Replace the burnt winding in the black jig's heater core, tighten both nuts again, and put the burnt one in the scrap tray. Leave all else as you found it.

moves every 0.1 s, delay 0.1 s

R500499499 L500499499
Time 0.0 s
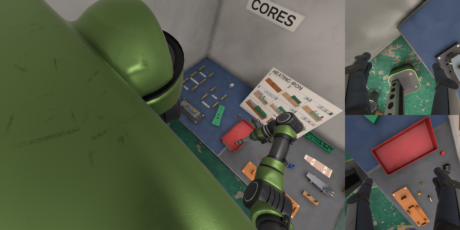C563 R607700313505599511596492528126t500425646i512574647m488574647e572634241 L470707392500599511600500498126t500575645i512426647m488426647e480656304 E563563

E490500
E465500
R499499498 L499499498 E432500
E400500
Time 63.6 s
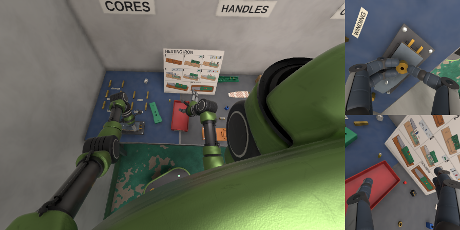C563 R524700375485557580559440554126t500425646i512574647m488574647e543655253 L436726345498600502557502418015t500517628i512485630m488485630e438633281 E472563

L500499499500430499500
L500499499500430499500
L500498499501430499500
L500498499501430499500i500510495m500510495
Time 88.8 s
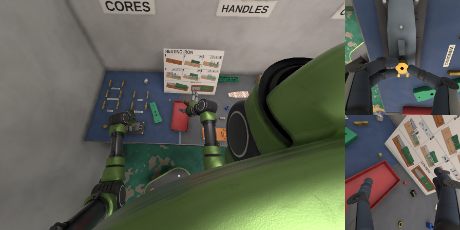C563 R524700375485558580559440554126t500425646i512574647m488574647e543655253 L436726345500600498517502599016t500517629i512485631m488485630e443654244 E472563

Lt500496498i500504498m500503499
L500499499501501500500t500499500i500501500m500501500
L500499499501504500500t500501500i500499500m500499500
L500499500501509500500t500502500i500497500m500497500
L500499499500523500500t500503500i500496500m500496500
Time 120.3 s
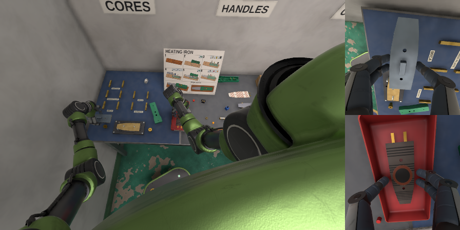C563 R515731366498599490401499510059t500461645i512537647m488537647e532653297 L383715352500600499504501600050t500535645i512468646m488467646e423644260 E472563

R501459496525501504500t500501500i500499500m500501500
R501459495532501505500t500501500m500499500
R501464494532501506500m500499500
R501473496524500505500
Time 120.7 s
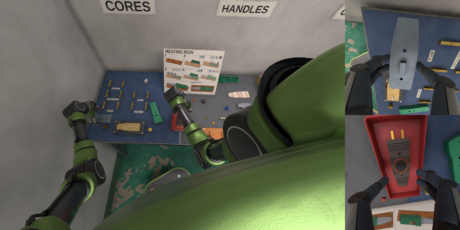C563 R515718366494598517401492510059t500462645i512537647m488538646e538656283 L383714352500600499504501600050t500535645i512468646m488467646e423644260 E472563

R501485498514500503500
hold
hold
R500499499501500500500
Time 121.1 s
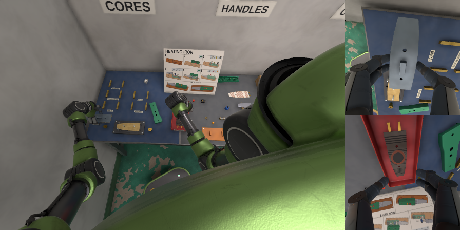C563 R515713366490594533401487508059t500462645i512537647m488537647e542657273 L383714353500600499504501600050t500535645i512468646m488467646e423644261 E472563

hold
R501499498
Ri500501500m500501500
Rt500495502i500506502m500505502
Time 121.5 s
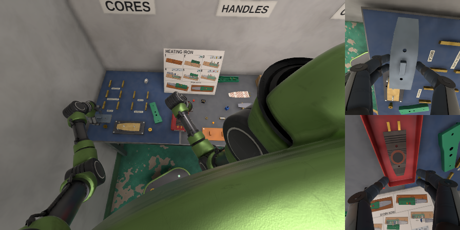C563 R515712366490594533401487508059t500462645i512537647m488537647e543657272 L383714353500600499504501600050t500535645i512468646m488467646e423644261 E472563

Rt500483503i500518503m500517503
Rt500473502i500527501m500529501
Rt500469499i500527499m500529499
Rt500478497i500522497m500522497
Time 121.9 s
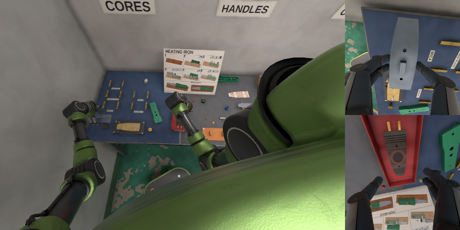C563 R515713366490594533401487508099t500442648i512557649m488558649e543657272 L383715353500600499504501600050t500535645i512468646m488467646e423644261 E472563

hold
hold
hold
hold
hold
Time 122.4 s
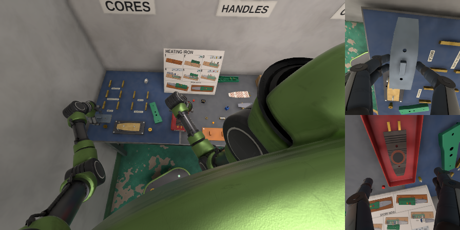C563 R515713366490594533401487508126t500425645i512574647m488574647e543657272 L383715353500600499504501600050t500535645i512468646m488467646e423644261 E472563

B499498500
B499497500
B499495500
B499494500
B498493500
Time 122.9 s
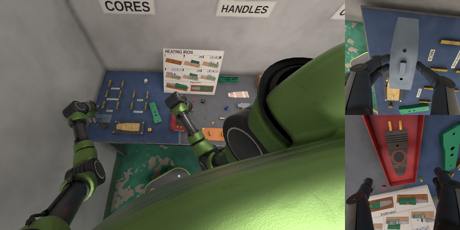C563 R515713366490594533401487508126t500425645i512574647m488574647e543657272 L383714353500600499504501600050t500535645i512468646m488467646e423644261 E472563

B498493500
B498492500
B497491500
B497490500
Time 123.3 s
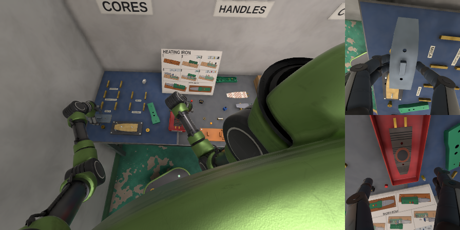C563 R515713366490594533401487508126t500425645i512574647m488574647e543657272 L383714353500600499504501600050t500535645i512468646m488467646e423644261 E472563

B497490500
B497490500
B497490500
B497490500
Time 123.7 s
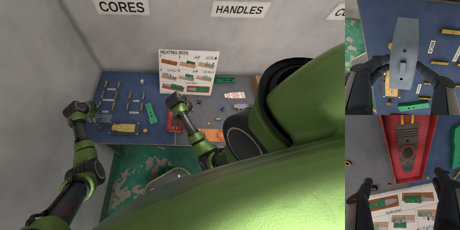C563 R515713366490594533401487508126t500425645i512574647m488574647e543657272 L383714353500600499504501600050t500535645i512468646m488467646e423644261 E472563

B497490499
B497490499
B498491500
B498492500
